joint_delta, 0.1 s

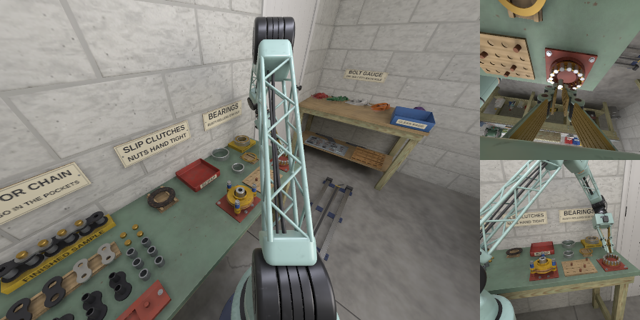R joints 50 48 86 -29 77 -35, 384 -666 101, -64 2 -77, -1 -100 -2, 13. Torso joints 27. Base. Camera 36 144 670, 51 -60 -61, -76 -65 0

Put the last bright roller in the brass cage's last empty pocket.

R520520458480507479496 B500500500
